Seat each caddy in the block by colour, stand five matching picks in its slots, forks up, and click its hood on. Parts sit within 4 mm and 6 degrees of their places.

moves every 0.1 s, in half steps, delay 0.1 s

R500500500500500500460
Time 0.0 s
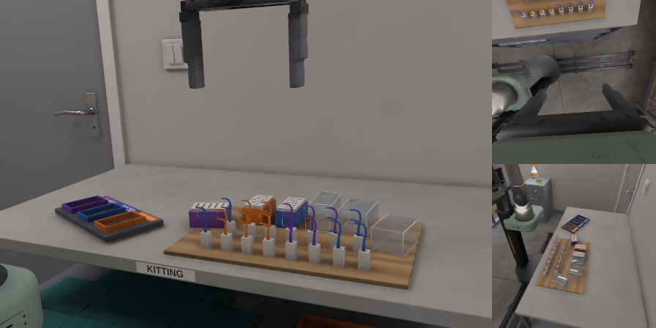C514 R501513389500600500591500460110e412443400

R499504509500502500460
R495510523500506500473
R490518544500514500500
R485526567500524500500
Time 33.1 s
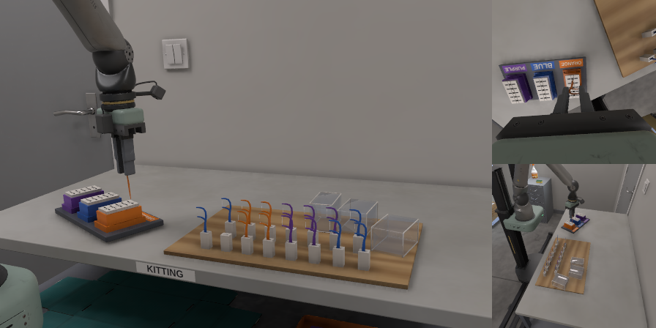C514 R438562494501600499567498425019e415447428

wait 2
R500504500
R500508500
R500510500
R500510500
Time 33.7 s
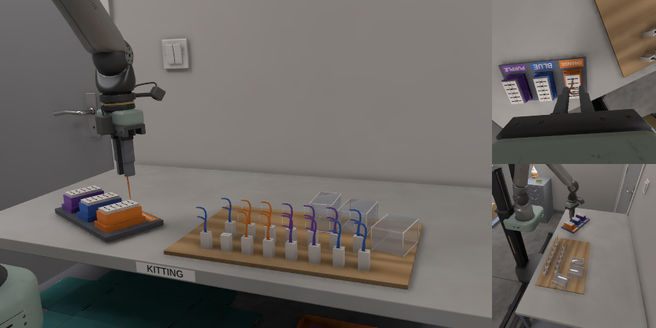C514 R438563494501600499566498425019e416447429

R500512500
R500512500
R499512498
R499510498
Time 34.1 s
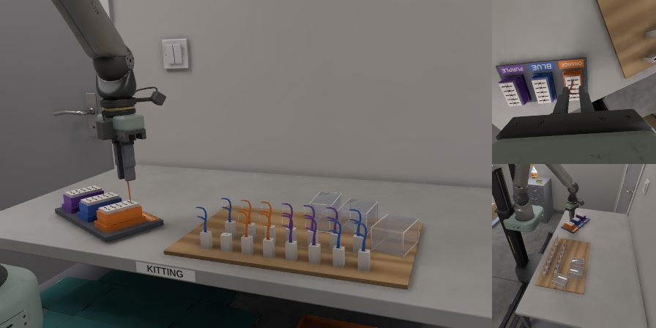C514 R438566494501600499566498425019e417448430

R500510500
R500512500
R500512500
R500510500
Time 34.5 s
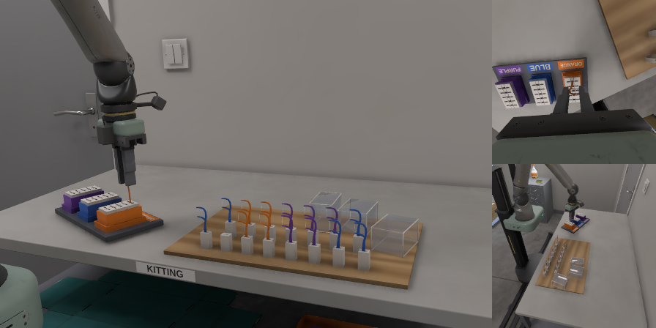C514 R438568494501600499566498425019e418448431

R500510500
R500512500
R500512500
R500512500
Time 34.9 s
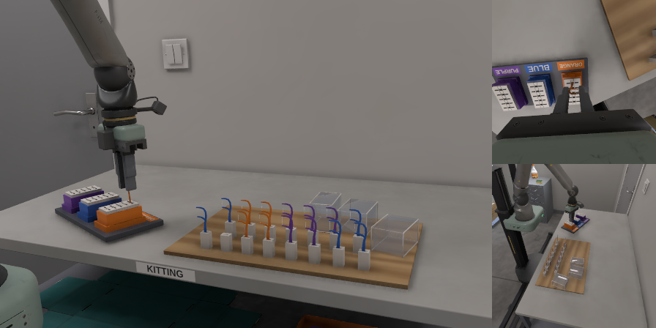C514 R438571494501600499566498425019e419449433

R500508500
hold
hold
R500500500500500500510
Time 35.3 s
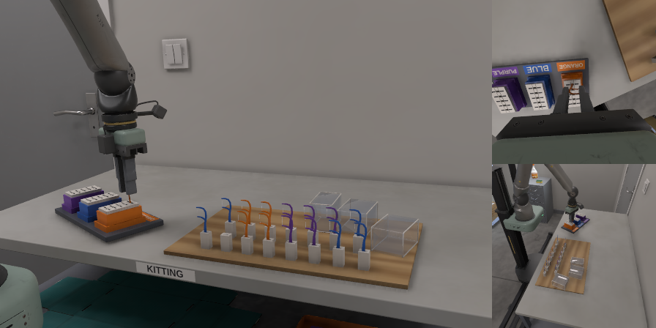C514 R438572494501600499567498425019e419449434

hold
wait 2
R500498500
R500484500
R502468499500502500500
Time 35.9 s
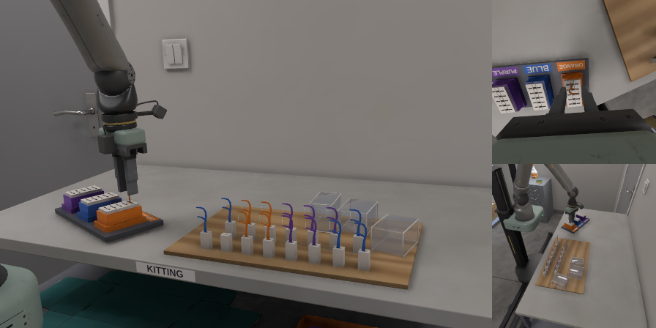C514 R438572494501600499567498425029e419449434

R508450497500518500500
R517440494501538502500
R539448484501564502500
R559464475500586500500
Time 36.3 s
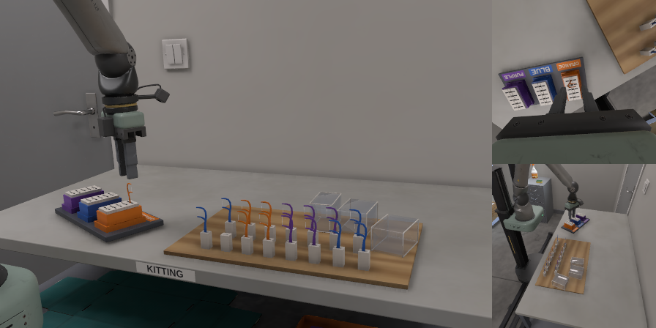C514 R439562494501600499555499416029e415447428

R570480471500598500500
R574490468502600499500
R578498469502600499500
R576500469502598499500
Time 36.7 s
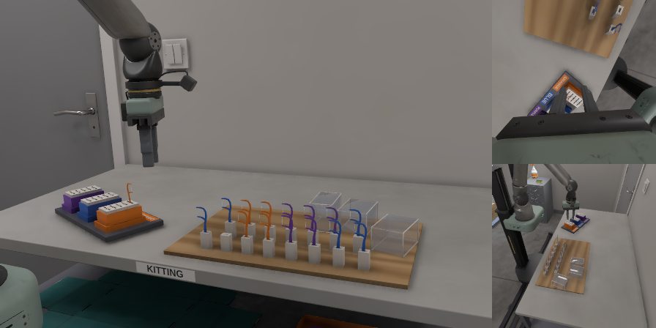C514 R454557488500600499487499401029e415446425

R576500469501598497500e523506500
R576500469501600497500
R577502467501600497500
R575500467501598497500
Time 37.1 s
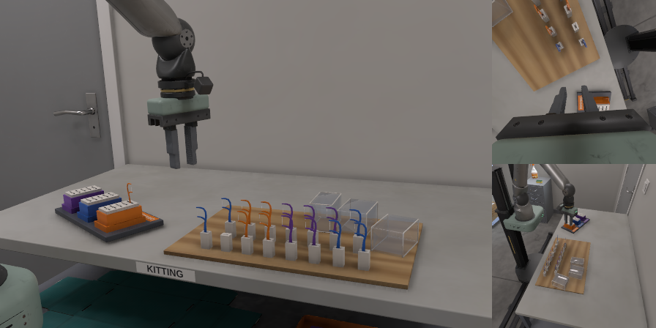C514 R471557481500600501422501437029e420447426

R575502467499598498500
R576506469499598498500
R572514471499586496500
R563522474499568496500
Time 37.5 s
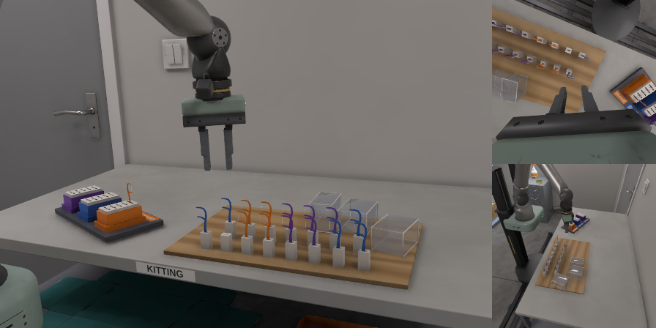C514 R488557474502600500400502508029e425450429

R544530480499538498500
R524536490
R509530495
R502522499
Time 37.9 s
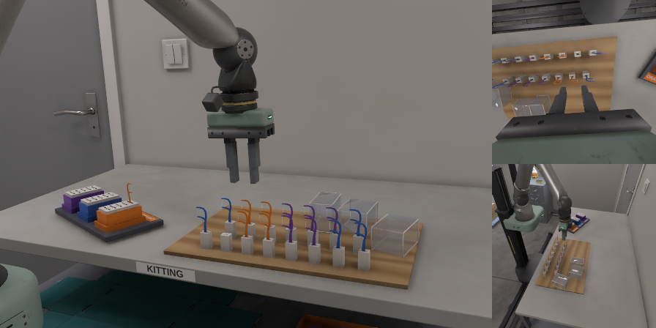C514 R498564469502600498408503539029e432454434

R500514500500500500500
hold
R500502500
hold
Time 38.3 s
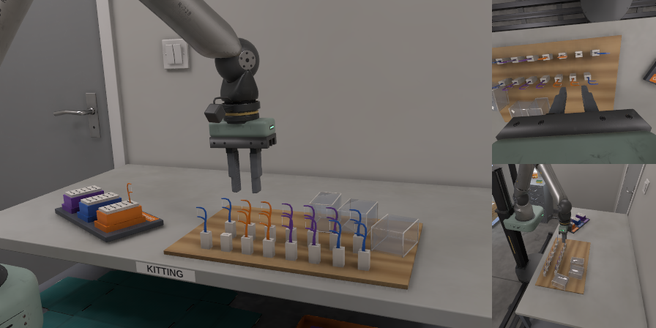C514 R499567469502600498408503539029e433455435

hold
hold
R498512501
R499524503501500497500
R501532502
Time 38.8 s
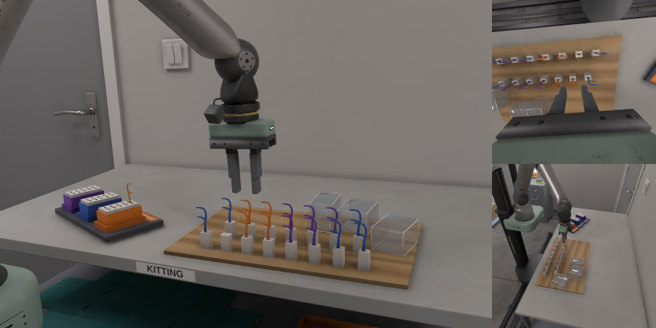C514 R498568469503600499408503539029e433455435

R500534500500500500500
R500528500e516510503
R500518500
R499508498
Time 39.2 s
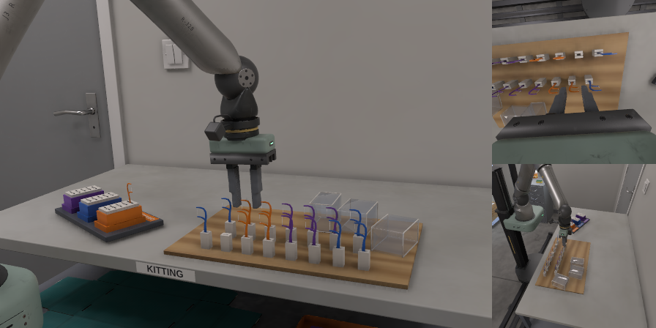C514 R498575470503600499408503539029e436457437

hold
R500500500
hold
R500500500500500500488
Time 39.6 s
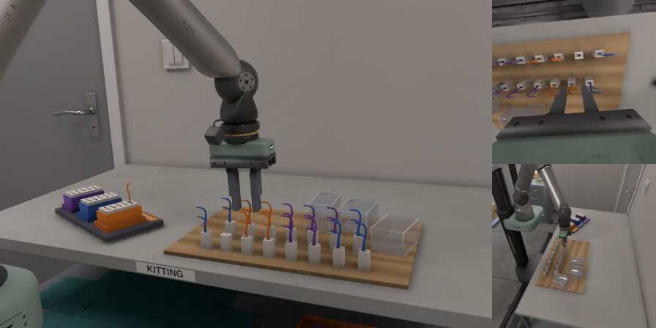C514 R498576469503600499408503539029e437458437

hold
hold
hold
R500498500
R500484500
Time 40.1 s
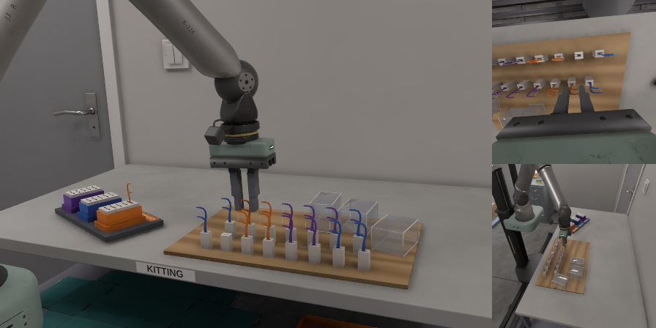C514 R498576469503600499408503539019e437458437

R501466502500498500500
R499440503500494500500
R494420502500482500500
R480414505501450502500
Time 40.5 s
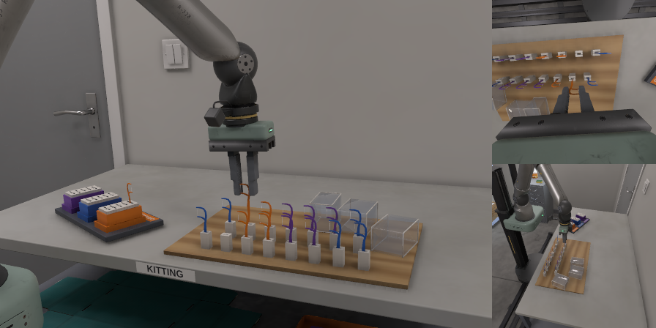C514 R498566470503600499406503535019e434455435

R466420512501418502500
R446438521499404503500
R427456528499402503500
R419474530499402503500
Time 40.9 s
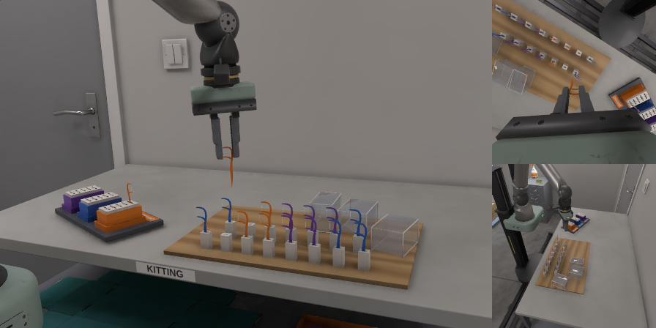C514 R489550473502600501403502475018e424449426

R415488530499402503500
R414496532499402503500
R414498532498402501500
R414500532498402501500
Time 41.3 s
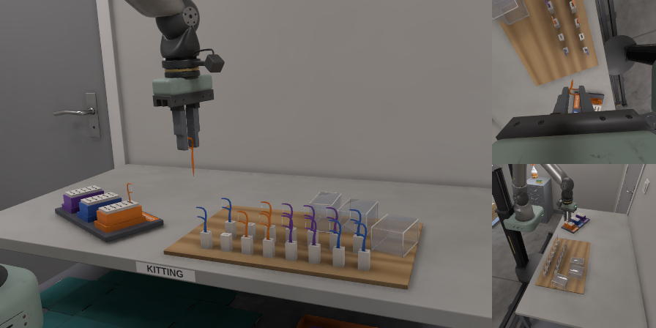C514 R470547480501600501447501415018e416445422

R414500532498402501500
R413502530496402501500
R413504530496402501500
R418510531498406501500
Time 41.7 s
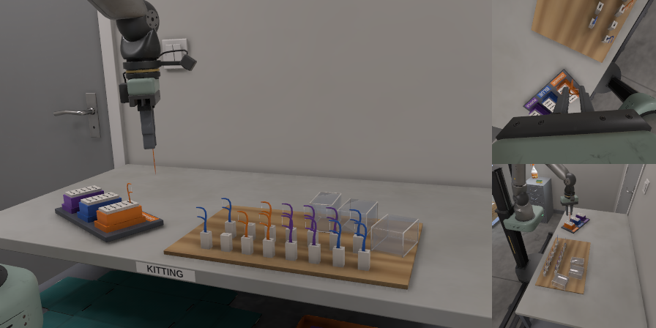C514 R450548486501600499519499402018e410444420

R425520528498416501500
R445536519498446501500
R469548513500476500500
R485548505501492502500e524506519
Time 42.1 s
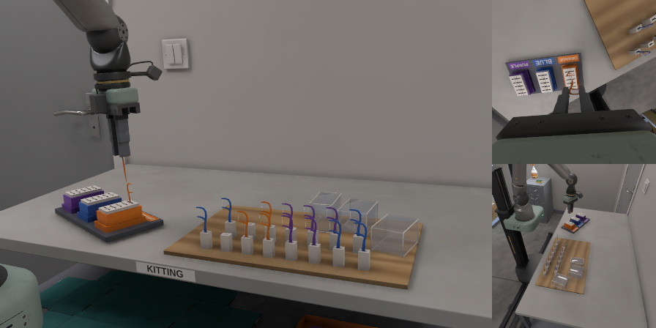C514 R436554492502600498565498424018e408444422

R496540501
R502528499
R500516500
R500508500
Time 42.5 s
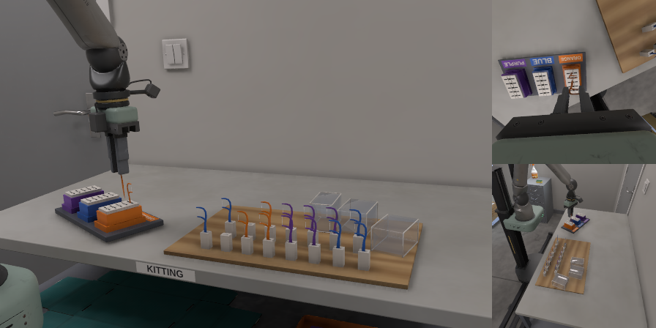C514 R435562492501600498567498426018e412446426

R500506500
hold
hold
hold
R500502500499500498500
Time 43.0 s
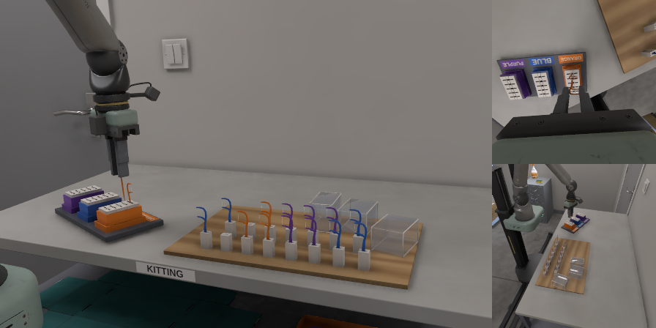C514 R435563492501600499567498425018e413446427

R500504500
R501508502500498500500
R501510502
R500512500
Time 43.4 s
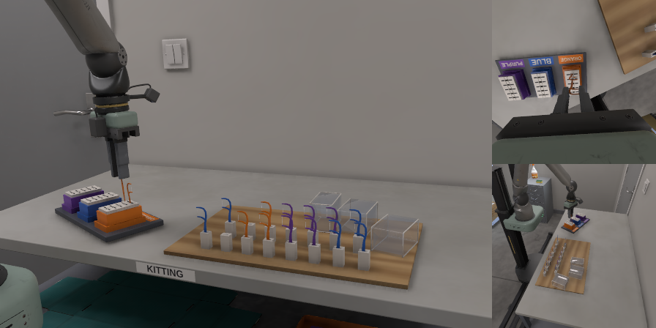C514 R435564492501600498567498426018e413446428

R499512498
R500500500
hold
hold
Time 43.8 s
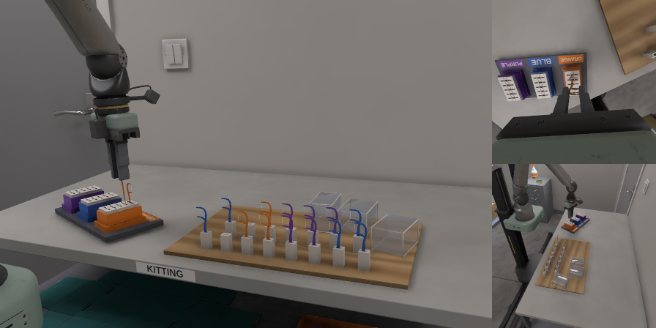C514 R435564492501600499567498426019e414446428

hold
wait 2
R499496498
R501492497
R501492497
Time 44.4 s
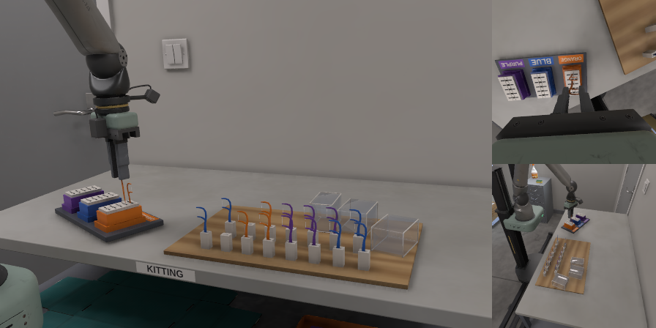C514 R435564492501600498567498426018e414446428

hold
R500498500
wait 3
R500502500
R498504501497500503500
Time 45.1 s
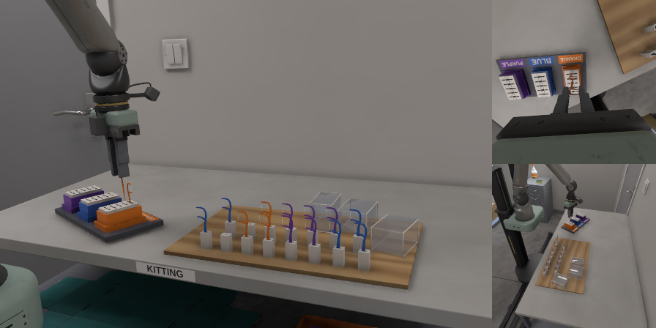C514 R435563492501600498567498426018e413446427

R498506501
R500510500
R500512500
R500512500
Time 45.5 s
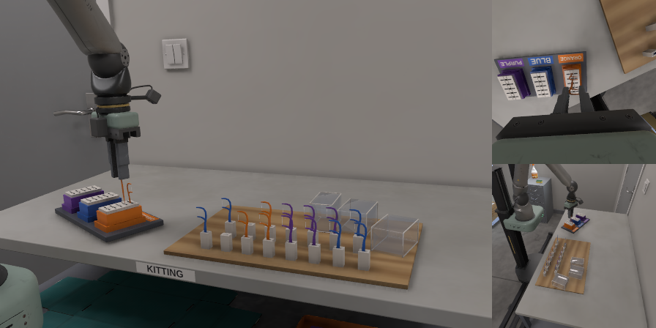C514 R435564492500600497567498426018e414447428

R500510500
R500510500
R500512500
R499512498
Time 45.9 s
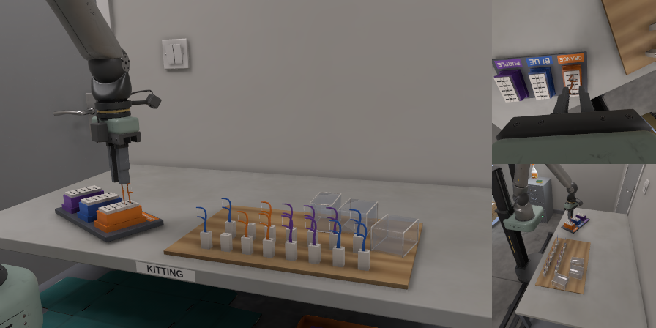C514 R435567492500600497567498426018e415447430

R499512498498500501500
R500512500
R501510502
R500510500
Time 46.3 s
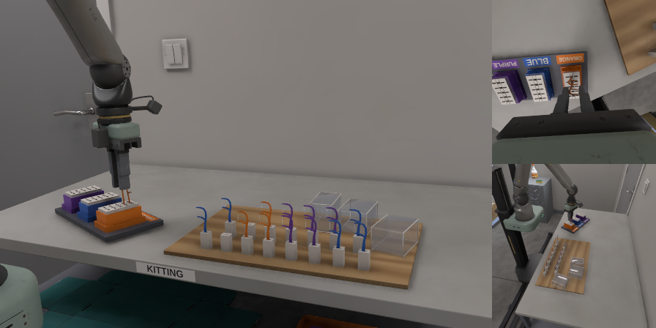C514 R435569492500600496567497426018e417448431

R500512500
R500512500
R500510500
R500506500
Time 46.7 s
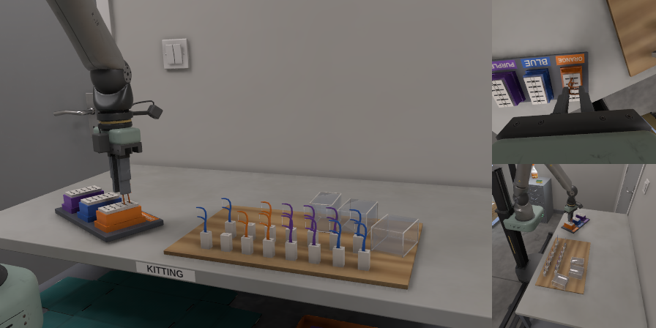C514 R435572492500600496567497426018e418449433

hold
hold
R500500500500500500510
hold
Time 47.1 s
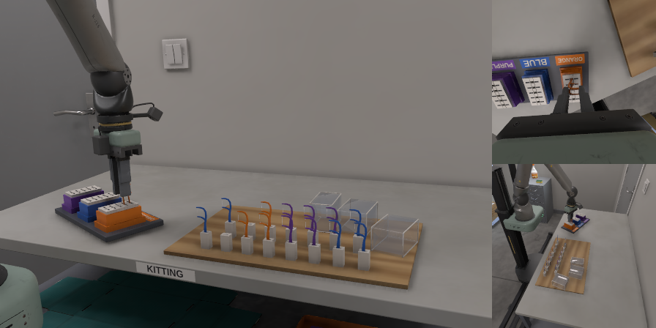C514 R435573492500600496567497426018e418449433

hold
hold
R500496500
R500482500
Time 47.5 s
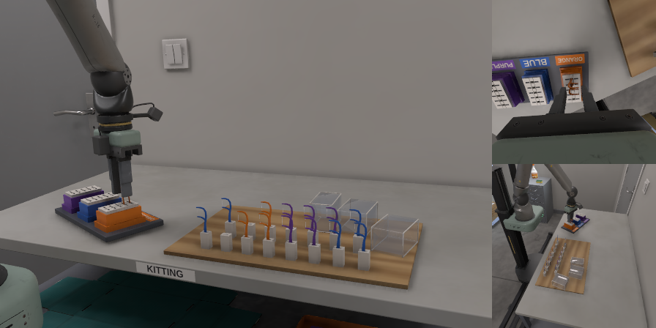C514 R435573492500600496567497426028e418449433

R502466499502504499500
R507450495502516499500
R518440490500534500500
R540448475500562500500
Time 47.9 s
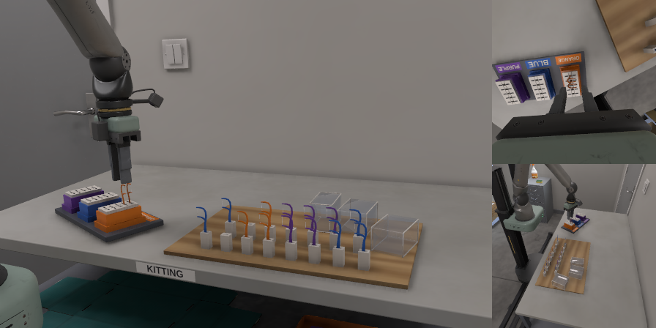C514 R436564491500600497560498420028e415447429

R563464461503588501500
R573482453503600501500
R576492452502602499500
R578498451501602497500
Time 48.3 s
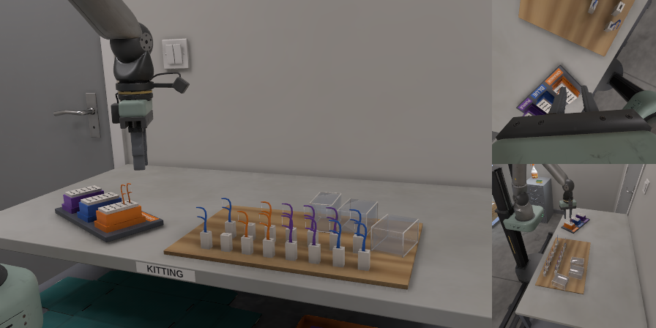C514 R450557483498600499498499400028e412445422

R578500451501602497500
R578500451501602497500
R578500451501600497500
R578500450501602497500
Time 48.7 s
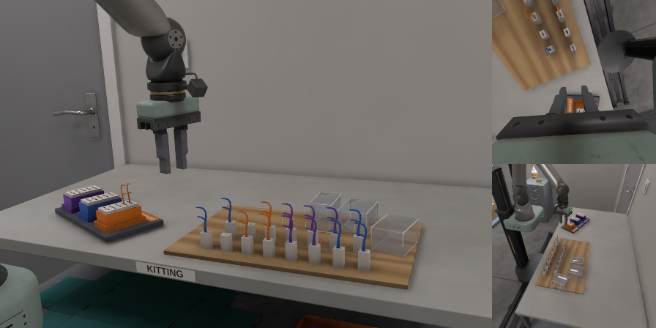C514 R467557472500600501428501431028e414445421

R578500450501602497500
R578502450499602496500
R576504452497598497500e535510509
R571512456499582498500
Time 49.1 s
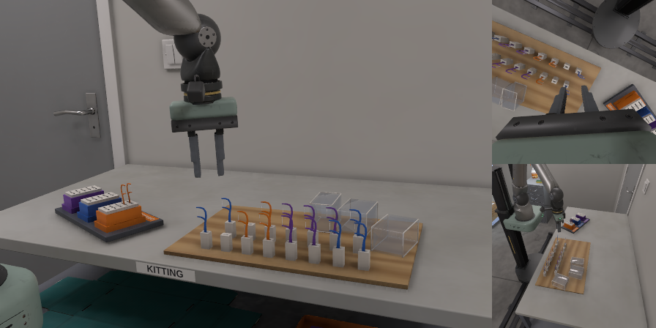C514 R485557461502600500400502501028e419446422

R564522459499562498500
R543532472499534498500
R523536486
R508530493
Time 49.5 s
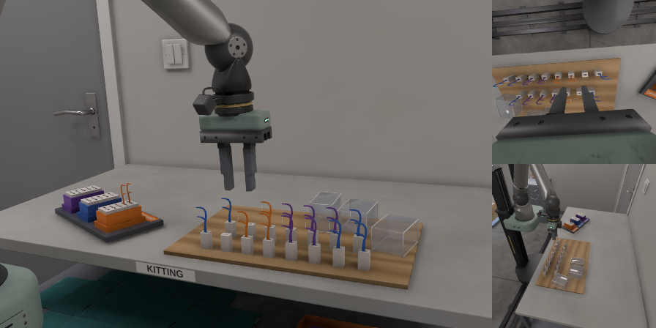C514 R497562454503600499408503539028e428449425

R502522499
R498512501500500500500
R498506501
hold
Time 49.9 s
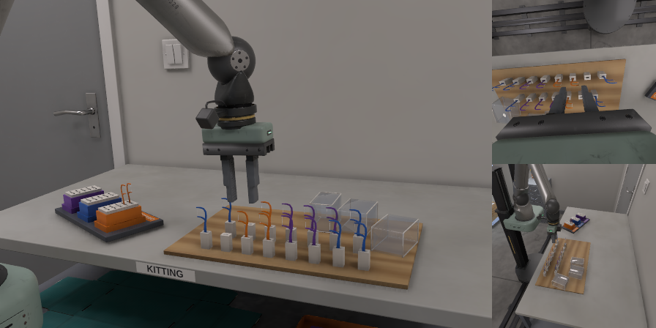C514 R497567453503600499408503539028e430451427

R500502500
hold
hold
R501508502
R501518502
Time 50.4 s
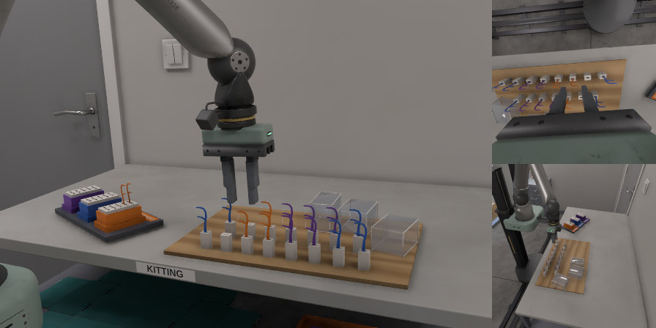C514 R497567453503600499408503539028e431451427

R501530502
R502536499
R500532500
R500522500
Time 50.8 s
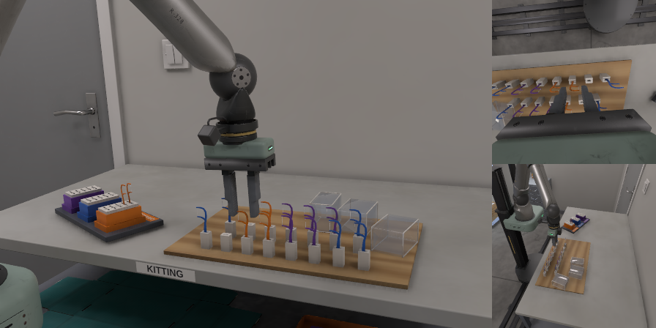C514 R497574454503600499408503539028e434453429

hold
R500504500
R500500500
hold
R500500500497500499488
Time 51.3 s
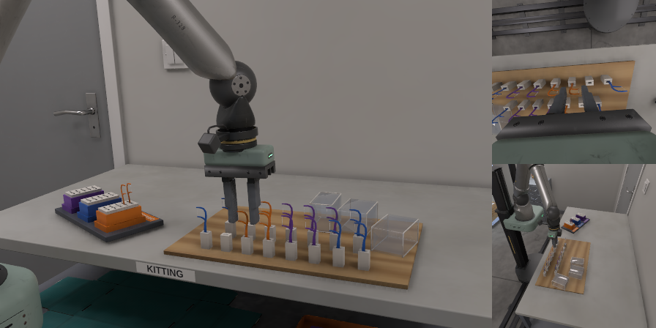C514 R497576454503600499408503539028e435454430

hold
R500500500500500500500
hold
R500498500
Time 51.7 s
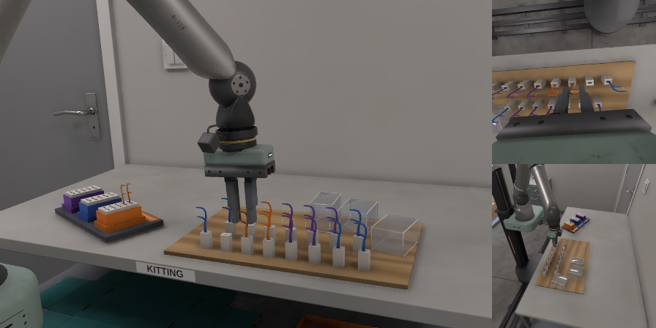C514 R497576454503600498408504539018e435454430

R501484502
R500466500
R498440501500496500500
R495420504500486500500
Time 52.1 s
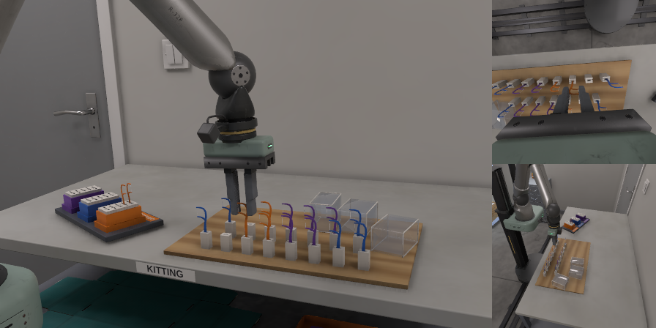C514 R497571454503600498408504538018e433453429

R479412514501454502500
R464418523501422502500
R445436532499406503500
R429456540499404503500
